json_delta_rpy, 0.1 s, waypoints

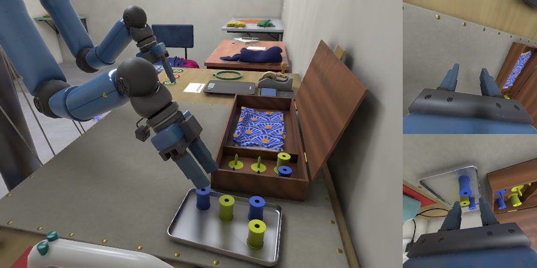R 553 -617 83, 51 -29 -81, 50 87 0, 42. L 499 -105 113, 36 -14 -92, 86 -34 39, 50. Base. Camera 477 -1044 411, 14 87 -48, 99 -16 -1

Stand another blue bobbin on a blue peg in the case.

{"right": {"position": {"x": -8.2, "y": -1.7, "z": -10.7}, "rotation": {"roll": 0.0, "pitch": 0.1, "yaw": 0.3}}, "left": {"position": {"x": 0.7, "y": 0.8, "z": 0.2}}}
